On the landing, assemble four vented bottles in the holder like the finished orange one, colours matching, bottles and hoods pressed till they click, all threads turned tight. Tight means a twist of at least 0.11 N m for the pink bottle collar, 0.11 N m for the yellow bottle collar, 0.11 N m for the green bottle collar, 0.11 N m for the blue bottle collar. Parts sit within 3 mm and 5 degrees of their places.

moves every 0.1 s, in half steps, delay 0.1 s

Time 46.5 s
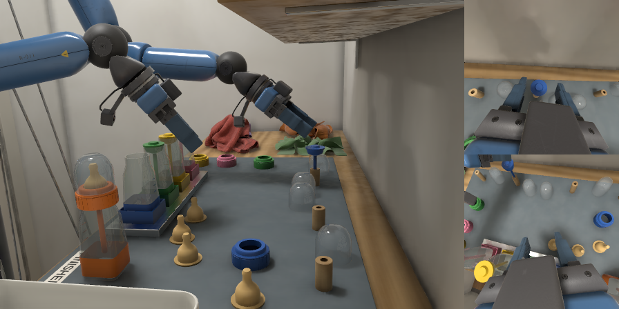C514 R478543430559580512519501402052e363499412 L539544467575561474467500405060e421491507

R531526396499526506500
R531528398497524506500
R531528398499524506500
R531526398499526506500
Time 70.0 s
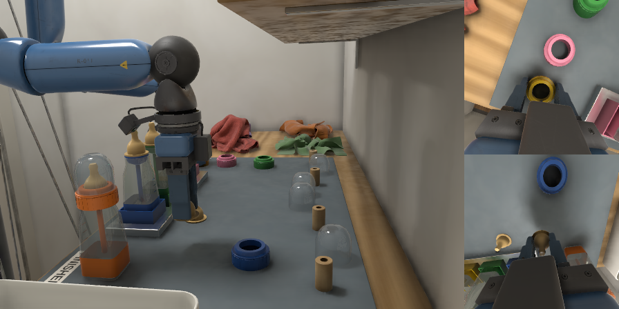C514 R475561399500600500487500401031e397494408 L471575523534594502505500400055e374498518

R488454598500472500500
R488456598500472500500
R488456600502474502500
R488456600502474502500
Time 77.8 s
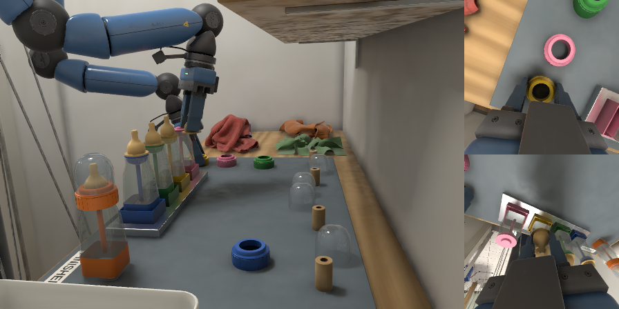C514 R470539467479597489546500411031e411484436 L471575524534594502505500400055e374498518

R464488560504484496500
R472494543504490498500
R485496528502494500500
R493500513500496500500
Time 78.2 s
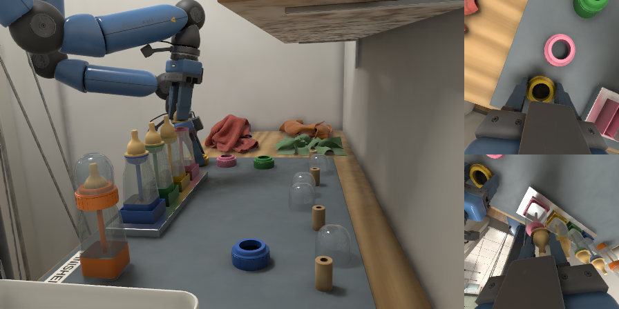C514 R463536480484598488557500418031e407485441 L471575524534594502505500400055e374498518

hold
R500500500
hold
hold
R500502500500500502500
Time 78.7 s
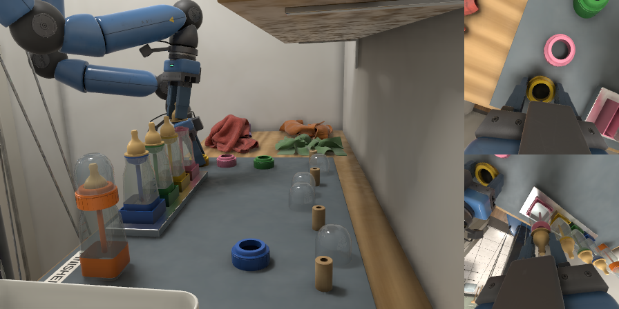C514 R462536482484598488558500419031e407485442 L471575524534594502505500400055e374498518

R500506500498500504500
R500514500496500504500
R500520500496500504500
R500518500
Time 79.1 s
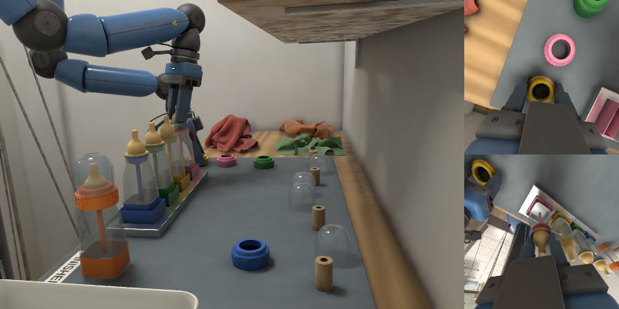C514 R462538482481597486558500419031e408484442 L471575524534594502505500400055e374498518

R500514500500500500515
hold
R500502500
R500500500
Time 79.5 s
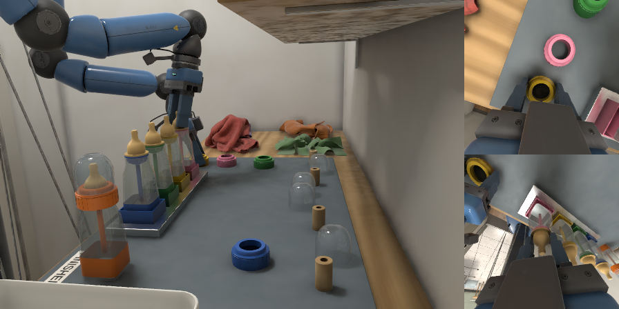C514 R462541482481597486558500419043e409483443 L471575524534594502505500400055e374498518

R500498500 L500498500
R500488500 L500490500
R502478502 L500478498
R502470502503500494500 L497456492500502500500
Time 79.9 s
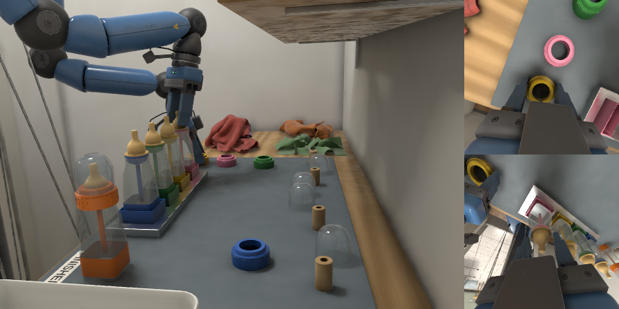C514 R462539482481597486558500419046e409483443 L471573524534594502505500400055e374498518

R504466500509502487529 L496436484500506500500
R507464487514504482500 L492424467500514500500
R509464473514508480500 L489420449500520500500
R515472452510514485500 L488418439500524500500
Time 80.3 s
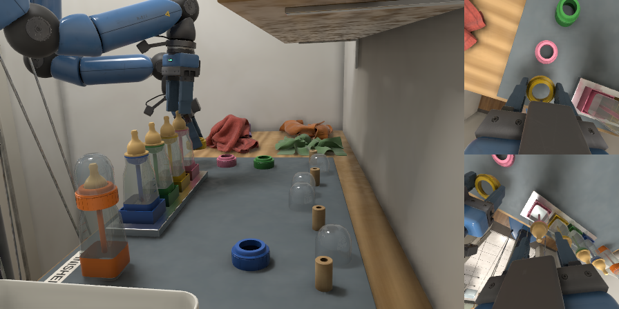C514 R463531480491599494557500418060e405486439 L470559518534594499497500400055e371497519

R523486433507518489500 L487418435500524500500
R530504418502522498500 L487420435500524500500
R533518414498522504500 L489420437500526500500
R530524422496520504500 L489422433498526500500
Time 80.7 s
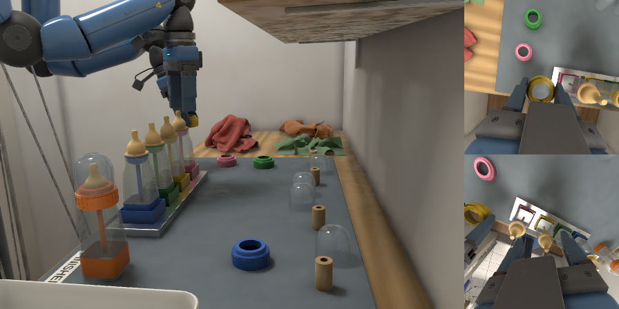C514 R468530465496600499544501410075e402490431 L467541504534594494479501402055e369497521

R527526431498516502500 L488430427498526502500
R528532427500516496500 L487446415500528502500
R532536418503520488500 L488464405500528500500
R533538412504522485500 L487484399498528500500
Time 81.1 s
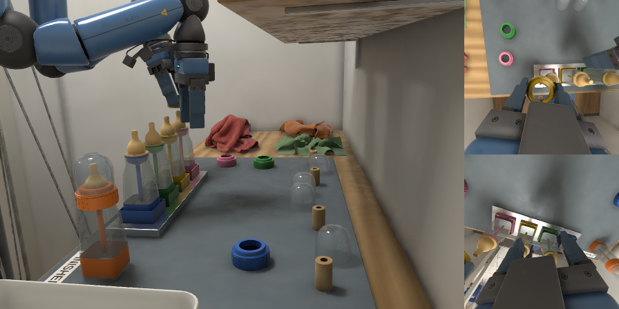C514 R475536448496600499531500405075e403491425 L464527487531594487459501409055e375498523

R534538406504522485500 L489496397498528500500
R536538406502522484500 L490504407500524500500
R536538406500522484500 L492508424500520500500
R536538408500522484500 L495508448498514500500
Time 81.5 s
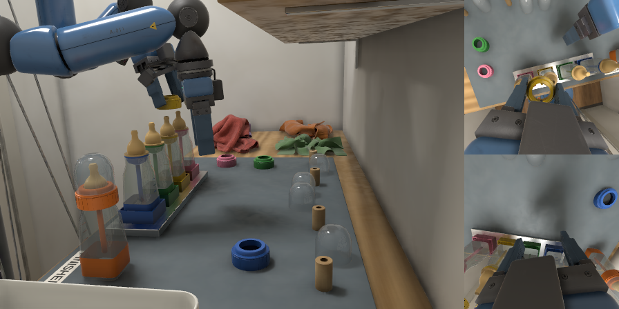C514 R483545428508600502515501401075e399493417 L461526466529594481443501418055e383499521

R536538408500522482500 L497506468498510500500
R534540406500522482500 L499504486
R534540406498524484500
R536538406498524484500
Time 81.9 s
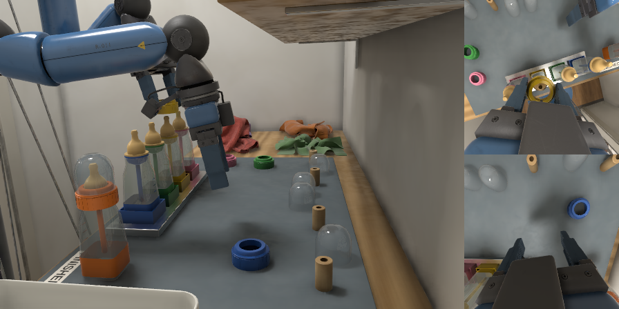C514 R490554407520598500498501400075e398493412 L461528460527594479438500422055e385499520

R536538408498522484500
R534534418496520484500
R529528431497516486500
R521520452497512490500
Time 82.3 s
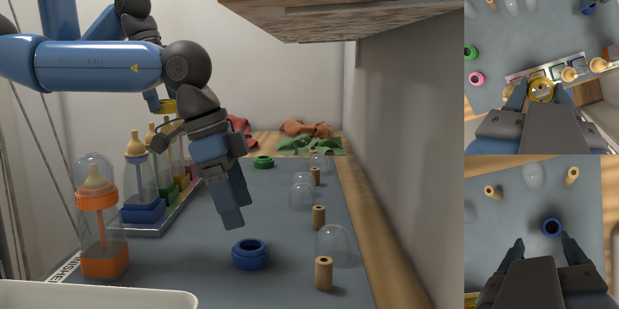C514 R497562388530595495482500402075e402492406 L461528460527594479438500422055e385499520

R513510470497508494500
R505504487
hold
hold
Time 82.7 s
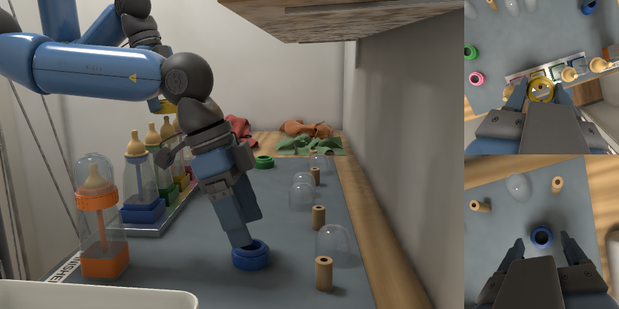C514 R500564382533594492477500403075e404491404 L461528460527594479438500422055e385499520

R502506500 L500506500
R504518500 L500516500
R506532499 L500532500
R508542499 L498546500
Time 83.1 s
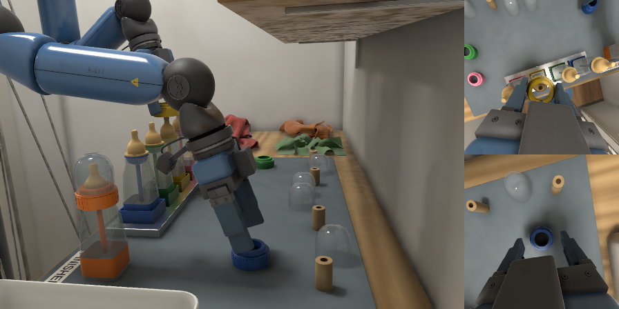C514 R500566382533594492477500403075e406490404 L461529460527594479438500422055e385499520

R508536499 L498550500
R504524500500500500478 L500548500
R500512500 L500536500
R500504500 L498522502500500500511
